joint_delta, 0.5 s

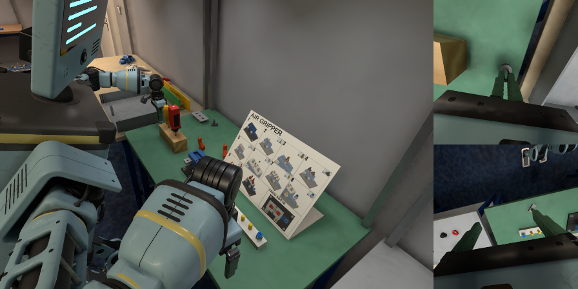R joints 64 110 -31 133 -70 90 -150, 277 -439 1085, 0 0 -100, 0 100 0, 110. L joints 96 66 -84 84 85 -82 17, 502 477 899, 0 -1 -100, 1 100 -1, 9. Torso joints 454. Base. Camera 109 -680 1578, 46 67 -58, 84 -54 3

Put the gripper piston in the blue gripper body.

R501501501499501500499500 L561494484509519458514491 B500500500
